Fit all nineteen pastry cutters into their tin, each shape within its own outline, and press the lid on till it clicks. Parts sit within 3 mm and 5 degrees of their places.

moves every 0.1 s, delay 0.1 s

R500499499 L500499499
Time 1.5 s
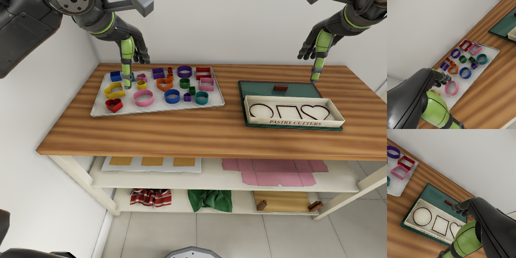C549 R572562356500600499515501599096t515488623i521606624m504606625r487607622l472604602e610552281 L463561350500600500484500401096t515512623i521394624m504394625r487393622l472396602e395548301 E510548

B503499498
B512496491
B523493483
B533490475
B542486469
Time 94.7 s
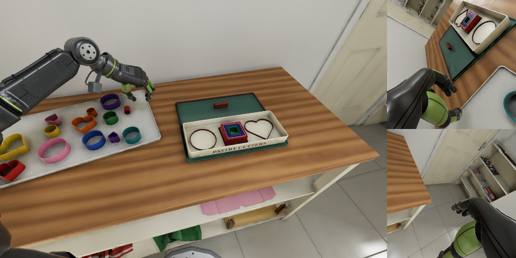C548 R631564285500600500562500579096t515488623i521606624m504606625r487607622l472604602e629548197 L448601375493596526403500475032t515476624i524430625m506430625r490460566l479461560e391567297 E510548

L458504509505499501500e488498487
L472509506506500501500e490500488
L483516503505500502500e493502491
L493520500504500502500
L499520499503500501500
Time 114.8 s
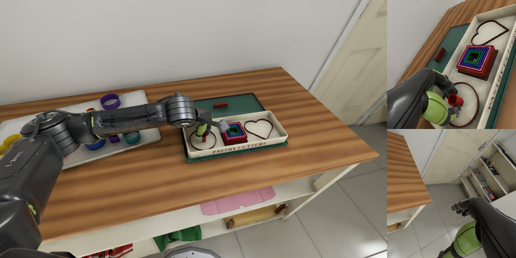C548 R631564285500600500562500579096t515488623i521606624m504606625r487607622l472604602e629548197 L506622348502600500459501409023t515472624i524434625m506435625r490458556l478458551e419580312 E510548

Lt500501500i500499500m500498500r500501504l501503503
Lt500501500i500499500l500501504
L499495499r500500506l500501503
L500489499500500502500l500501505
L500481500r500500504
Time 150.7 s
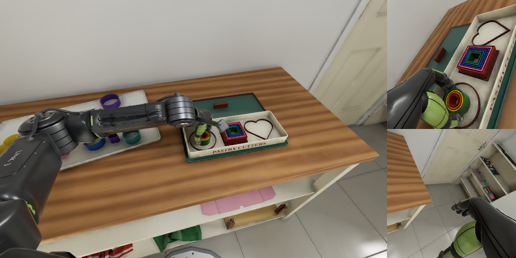C548 R631564285500600500562500579096t515488623i521606624m504606625r487607622l472604602e629548197 L506622349503600500459501409044t515484624i524425626m507426625r490457556l478458551e418579312 E510548

hold
Lt500489499i500506499m499504499
Lt500496500i500502500m500502500
Lt500501500i500499500m500499500
Lt500503500i500497500m500497500
Lt500505500i500495500m500495500
Lt501506500i500493500m500492500r500502503l500500502
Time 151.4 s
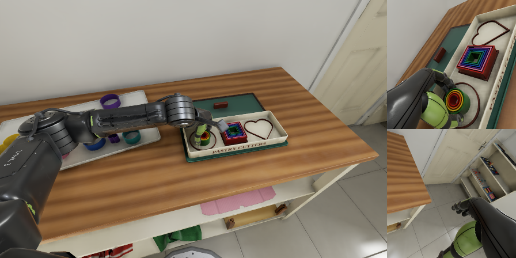C548 R631564285500600500562500579096t515488623i521606624m504606625r487607622l472604602e629548197 L506622349503600500459501409049t514487624i524422626m506424625r490457556l478458551e418579312 E510548

Lt501502500m500494500r500502506l501502505
Li499498500r500502506l500501503
Lr500500502l501502505
L499494500500500501500t500499500r500500502
L500488500500500502500r500500502
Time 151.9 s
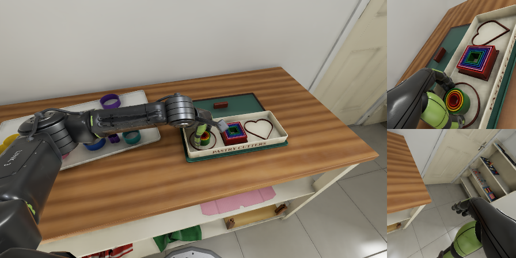C548 R631564285500600500562500579096t515488623i521606624m504606625r487607622l472604602e629548197 L506622349502600500459501409058t515490624i523417626m506417625r490460562l479460557e419579312 E510548

L500480500500500502500l500500502
L499474499t500505500i500495500m500495500r500500502
L498474500i500494500m500494500r500500502
L495480500r500500502
L486488500t500502500
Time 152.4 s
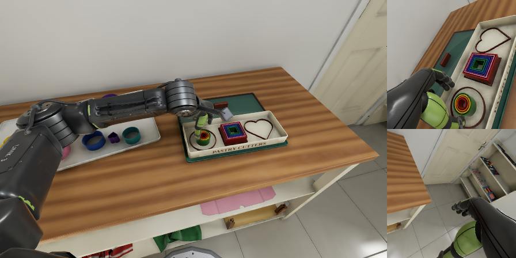C548 R631564285500600500562500579096t515488623i521606624m504606625r487607622l472604602e629548197 L506611349500600500459500409065t515493624i523413626m506413625r490460565l478461559e420574314 E510548

L476494500
L464498501e467494487
L453500501
L448500502
L447499502
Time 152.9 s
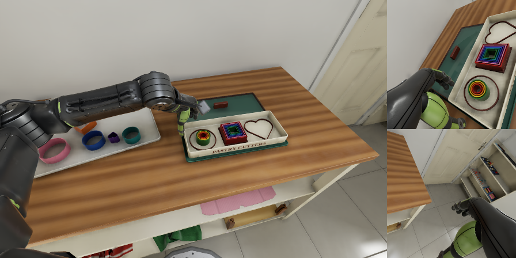C548 R631564285500600500562500579096t515488623i521606624m504606625r487607622l472604602e629548197 L491608349500600500459500409069t515495624i523411626m506411625r490460566l478461559e406571308 E510548

L446499502
L446499502
L446500502
L447500502
L452500502
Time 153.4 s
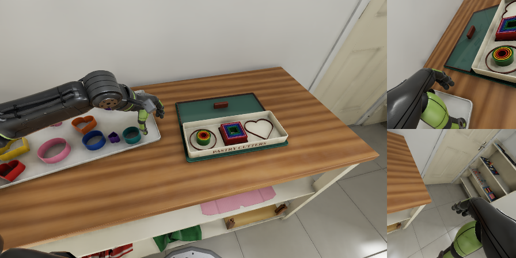C548 R631564285500600500562500579096t515488623i521606624m504606625r487607622l472604602e629548197 L459608350501600500459500409069t515495624i523411626m506411625r490460566l478461559e381566286 E510548

L460500502
L473502501
L485504501
L493507501500500501500
L497510500
